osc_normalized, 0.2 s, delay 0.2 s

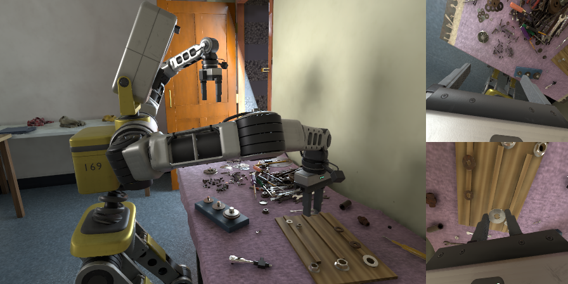R 527 -208 84, 0 0 -100, -94 -34 0, 34. L 340 271 373, 0 0 -100, 31 -95 0, 110. Base. Camera 119 -818 472, 19 95 -25, 98 -21 -4

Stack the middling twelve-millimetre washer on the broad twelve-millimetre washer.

[-0.229, 0.176, 0.000, 0.000, 0.000, 0.000, 0.99, 0.000, 0.000, 0.000, 0.000, 0.000, 0.000, -1.00, 0.000, 0.000, 0.000]
